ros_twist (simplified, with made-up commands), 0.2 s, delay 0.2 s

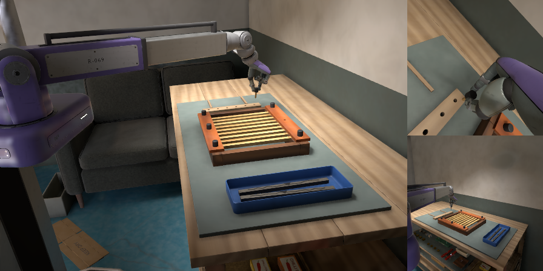R 658 628 107, -14 0 -99, 85 51 -12, 0, tips 15 34 122, 16 60 122, 7 32 71, -8 28 65, -16 31 57. Base. Camera 663 -749 521, -16 90 -41, 99 14 -7

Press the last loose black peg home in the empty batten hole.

twist: {linear: {x: 0.081, y: -0.201, z: 0.039}, angular: {x: -0.02, y: -0.08, z: 0.00}}
gripper: {position: 0.000}
thumb: {thumb_x: 0.000, thumb_y: 0.000, thumb_z: 0.000}
index: {index_x: 0.000, index_y: 0.000, index_z: 0.000}
middle: {middle_x: 0.000, middle_y: 0.000, middle_z: 0.000}
ring: {ring_x: 0.000, ring_y: 0.000, ring_z: 0.000}
little: {little_x: 0.000, little_y: 0.000, little_z: 0.000}
cmd_vel: {linear: {x: 0.000, y: 0.000}, angular: {z: 0.00}}
